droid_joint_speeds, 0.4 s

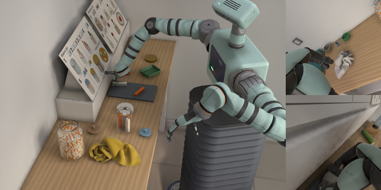R joints 76 52 -126 70 -130 66 -37, 499 -475 31, 25 -5 -97, -18 -98 0, 14, tips 12 21 105, 13 57 105, 5 37 62. L joints -19 94 49 116 122 -96 54, 356 434 434, 0 0 -100, -100 0 0, 81, tips 13 10 103, 18 -89 104, 3 -90 105. Torso joints 374. Base. Camera 695 1378 1383, -16 -77 -61, -98 19 2

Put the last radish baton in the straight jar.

[-0.05, -0.04, 0.01, -0.07, 0.01, -0.03, -0.01, 0.83, 0.000, 0.000, 0.000, 0.000, 0.000, 0.000, 0.000, 0.000, 0.000, 0.00, 0.01, -0.01, 0.00, 0.00, 0.01, 0.00, 0.00, 0.000, 0.000, 0.000, 0.000, 0.000, 0.000, 0.000, 0.000, 0.000, 0.000, 0.000, 0.000, 0.000]
